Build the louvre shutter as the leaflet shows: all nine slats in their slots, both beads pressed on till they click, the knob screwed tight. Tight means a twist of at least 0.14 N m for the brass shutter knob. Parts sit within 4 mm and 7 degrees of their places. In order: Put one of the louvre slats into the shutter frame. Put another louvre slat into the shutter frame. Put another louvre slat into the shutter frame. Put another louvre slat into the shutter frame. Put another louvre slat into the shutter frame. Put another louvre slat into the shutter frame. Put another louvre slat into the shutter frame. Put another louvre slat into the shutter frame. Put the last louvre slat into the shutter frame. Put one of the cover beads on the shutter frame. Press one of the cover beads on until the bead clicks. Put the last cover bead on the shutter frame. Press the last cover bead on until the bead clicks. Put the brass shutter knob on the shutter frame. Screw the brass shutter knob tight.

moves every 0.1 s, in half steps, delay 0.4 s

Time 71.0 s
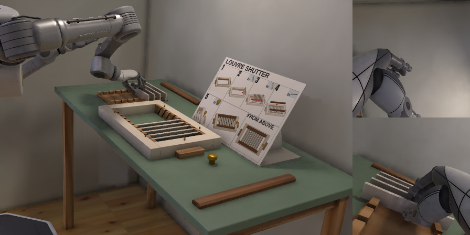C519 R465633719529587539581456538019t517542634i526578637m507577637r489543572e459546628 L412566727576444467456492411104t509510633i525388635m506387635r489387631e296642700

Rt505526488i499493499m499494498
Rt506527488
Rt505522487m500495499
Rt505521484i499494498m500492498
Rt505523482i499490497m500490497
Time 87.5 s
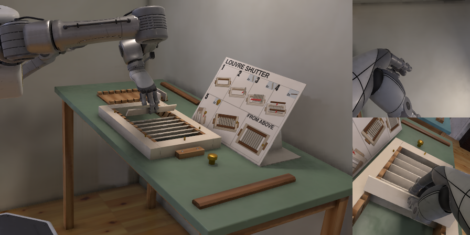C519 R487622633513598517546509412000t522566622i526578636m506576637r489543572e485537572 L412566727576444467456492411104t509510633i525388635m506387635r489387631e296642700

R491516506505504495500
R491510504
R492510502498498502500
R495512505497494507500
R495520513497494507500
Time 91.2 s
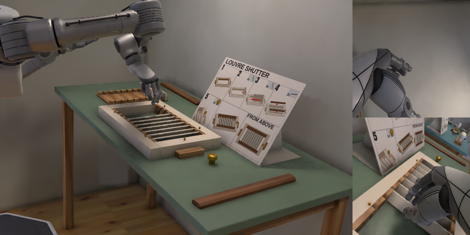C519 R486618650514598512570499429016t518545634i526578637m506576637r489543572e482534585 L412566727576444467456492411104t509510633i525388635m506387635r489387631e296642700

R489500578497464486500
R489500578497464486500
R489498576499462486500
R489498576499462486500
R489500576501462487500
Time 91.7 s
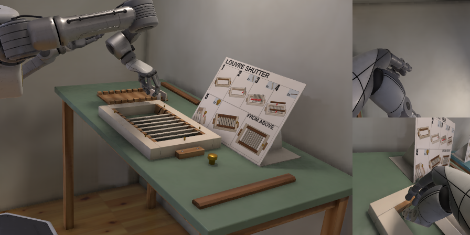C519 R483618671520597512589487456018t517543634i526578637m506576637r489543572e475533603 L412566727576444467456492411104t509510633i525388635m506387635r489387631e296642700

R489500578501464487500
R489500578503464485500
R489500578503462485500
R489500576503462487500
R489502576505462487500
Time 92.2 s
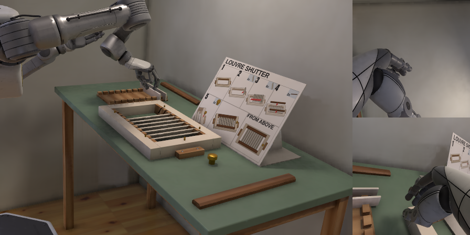C519 R481618692526595517596475488018t517543634i526578637m506576637r489543572e468533615 L412566727576444467456492411104t509510633i525388635m506387635r489387631e296642700

R491508573507462486500
R492516571507462486500
R492528559508466488500
R493536544507472493500
R497526523505482495500
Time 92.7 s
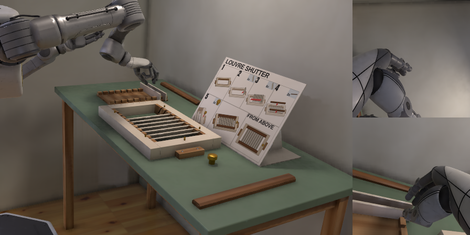C519 R478618714531591528591463519018t517543634i526578637m506576637r489543572e462535623 L412566727576444467456492411104t509510633i525388635m506387635r489387631e296642700

R499510504
hold
hold
R502516498
R504536499
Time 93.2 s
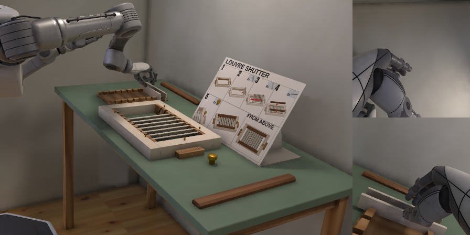C519 R477625727530587539581456538018t517543634i526578637m506576637r489543572e459542628 L412566727576444467456492411104t509510633i525388635m506387635r489387631e296642700

R502544498
R499536496
R499520496
hold
R500498498
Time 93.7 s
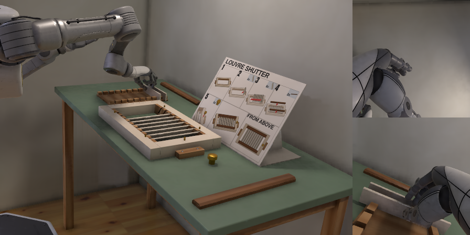C519 R477630727529587539581456538018t517543634i526578637m506576637r489543572e459545628 L412566727576444467456492411104t509510633i525388635m506387635r489387631e296642700

hold
Rt502512496i499494499m500495498
Rt506527487i499493499
Rt505525487
Rt504520487i500497499m501494498
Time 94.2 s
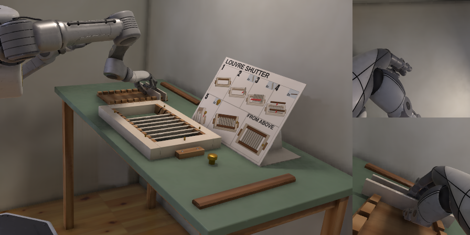C519 R477634726530587539581455538018t517543634i526578637m506576637r489543572e459549629 L412566727576444467456492411104t509510633i525388635m506387635r489387631e296642700

Rt505523483i499492498m501490498
Rt505522482i499489498m501490497
Rt505522481m500489496
Rt505522481
Rt505520483
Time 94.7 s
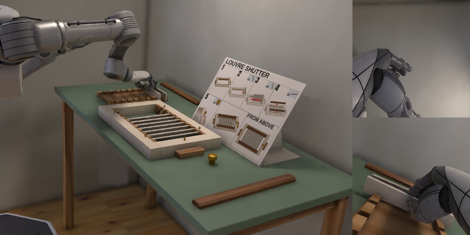C519 R477634726530587539581455538000t521562626i526576636m507575636r489543572e459549629 L412566727576444467456492411104t509510633i525388635m506387635r489387631e296642700

Ri498487497
hold
hold
R502470498
R501442496500504500500
R500426480499514504500
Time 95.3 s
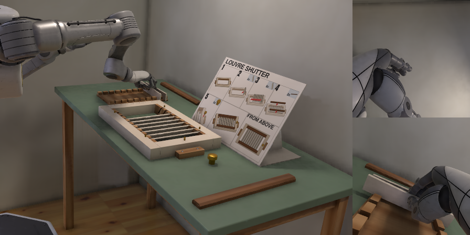C519 R477634726529587539581455538000t522566622i526578637m508577637r489543572e459549629 L412566727576444467456492411104t509510633i525388635m506387635r489387631e296642700

R500430461498524509500
R503446446496532511500
R505464436494536511500
R504480430495536513500
R505488425497536513500
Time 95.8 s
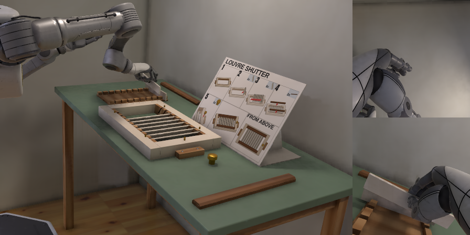C519 R478623724530588537584457533000t522566622i525579637m508577637r489543572e459542627 L412566727576444467455492411104t509510633i525388635m506387635r489387631e296642700

R505494423497538513500
R505496423497538515500
R505500423499538515500
R507502423499536515500
R507500423499536515500
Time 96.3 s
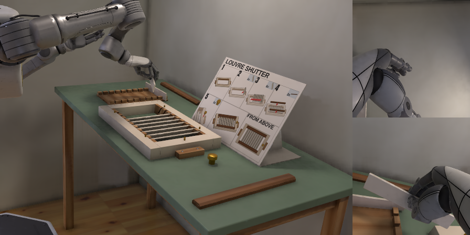C519 R479616706530592525594467505000t522566622i525579637m508577637r489543572e463534622 L412566727576444467455492411104t509510633i525388635m506387635r489387631e296642700

R504500422501536514500
R506500421502538512500
R506500421502538512500
R506500421503536514500
R506500421503536514500
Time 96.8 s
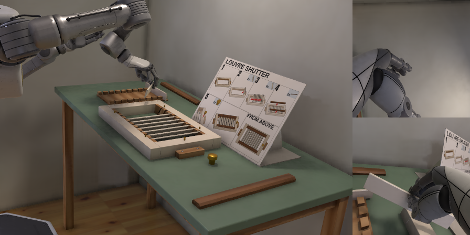C519 R480616687525596516594480474000t522566622i525579637m508577637r489543572e468533614 L412566727576444467455492411104t509510633i525388635m506387635r489387631e296642700

R506500421505538513500
R504500422506538511500
R504502422506536511500
R506504421506536511500
R504506422508538511500
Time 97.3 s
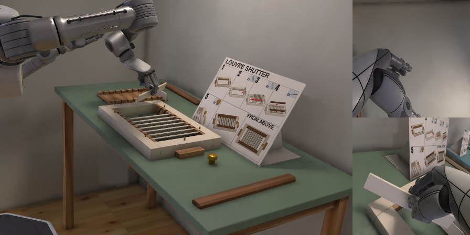C519 R482616667519597512583491444000t522566622i525579637m508577637r489543572e475533603 L412566727576444467455492411104t509510633i525388635m506387635r489387631e296642700

R501510424508536511500
R495524438508532509500
R493534457507528507500
R494524479
R496508493500506502500
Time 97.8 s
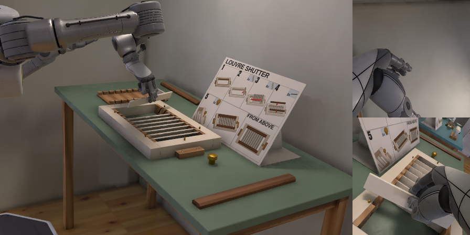C519 R483617647514598515560503420000t522566622i525579637m508577637r489543572e481535587 L412566727576444467455492411104t509510633i525388635m506387635r489387631e296642700

hold
hold
R496506501500500502500
R493514504
R491514504
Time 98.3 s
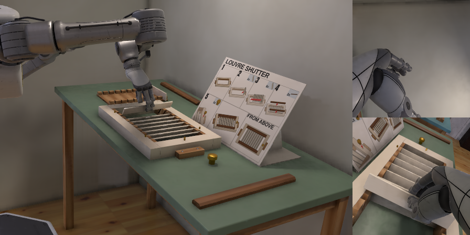C519 R482622640513598517546509412000t522566622i525579637m508577637r489543572e484540580 L412566727576444467456492411104t509510633i525388635m506387635r489387631e296642700

R490510502
R493510504500496502500
R493514507497494507500
R494520511
R491528516498498502500
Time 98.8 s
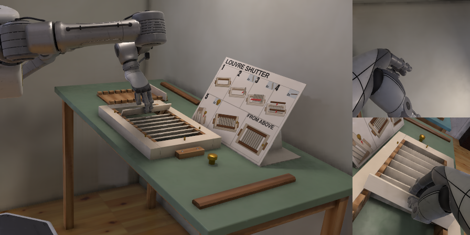C519 R481624641512598517546509412000t522566622i525579637m508577637r489543572e484541581 L412566727576444467456492411104t509510633i525388635m506387635r489387631e296642700

R489530517
R489526515
R493514507
hold
R500498498
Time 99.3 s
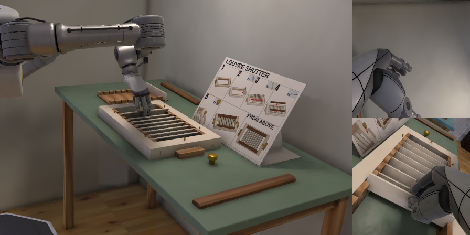C519 R479630644508599515549509413000t522566622i525579637m508577637r489543572e484545585 L412566727576444467456492411104t509510633i525388635m506387635r489387631e296642700

hold
Rt499495504i500499500m500499500
Rt495473512i500499500
hold
Rt495472510i500499500m500499500
Rt499496502
Rt501507498
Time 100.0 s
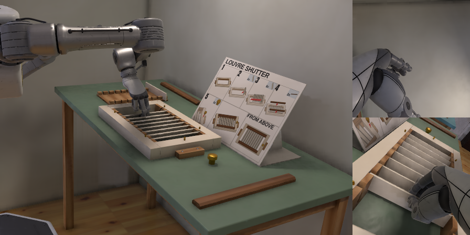C519 R478633646508598515549509413000t522566622i525579637m508577637r489543572e483548588 L412566727576444467456492411104t509510633i525388635m506387635r489387631e296642700

Rt502512497
Rt502509497
Rt501505498
Rt501503498
hold
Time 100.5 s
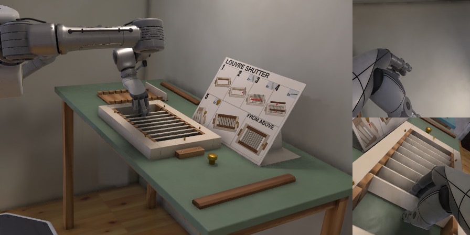C519 R478633646508598515549509413021t517542634i526580637m508578637r489543572e483548588 L412566727576444467456492411104t509510633i525388635m506387635r489387631e296642700

hold
R507474484
R515450472500498500500
R523434481498490498500
R523432501493482495500t500499501
R517450535491472494500t499495503
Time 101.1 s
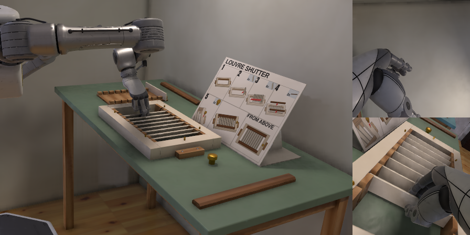C519 R478633646508598515549509413011t519551630i526580637m508578637r489543572e483548588 L412566727576444467456492411104t509510633i525388635m506387635r489387631e296642700

R509472563490466492500t499493504
R504486577492464489500t499493503
R499494576493464487500
R499498576495464487500
R497500576495464487500t500499501
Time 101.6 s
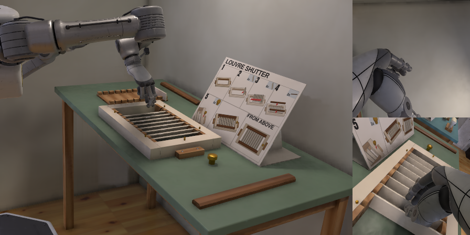C519 R483619646509599513559505420012t519550631i525579637m508577637r489543572e483538585 L412566727576444467456492411104t509510633i525388635m506387635r489387631e296642700

R497498576495464487500t500499501
R497500576497464486500
R497500576497464486500
R497500576499462486500
R497500574499462486500
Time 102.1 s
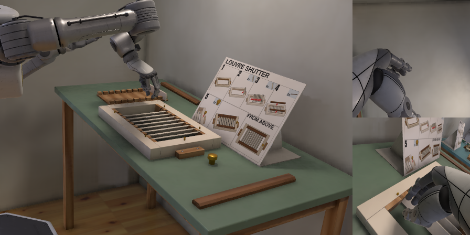C519 R484617666515598509582493443019t517543634i525579637m508577637r489543572e476535601 L412566727576444467456492411104t509510633i525388635m506387635r489387631e296642700

R497500574501464485500
R499500574501464485500
R499500574503464487500
R497500574503462487500
R497500574505462487500
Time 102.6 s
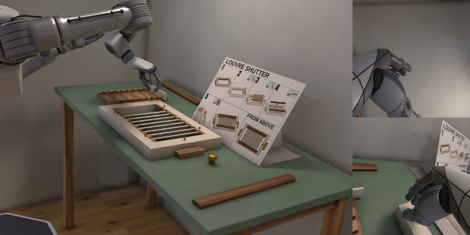C519 R483618687523597512594481473019t517542635i525579637m508577637r489543572e469535614 L412566727576444467456492411104t509510633i525388635m506387635r489387631e296642700

R499502574505462487500
R499504574507462486500
R498510572507464486500
R498516568508464488500
R500528557508466488500
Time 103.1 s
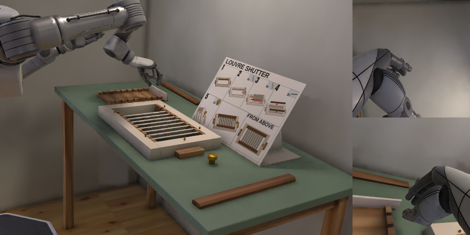C519 R483618708529593521595470505019t517542635i525579637m508577637r489543572e463536622 L412566727576444467456492411104t509510633i525388635m506387635r489387631e296642700

R501538543508470490500
R499528523507482494500
hold
hold
hold
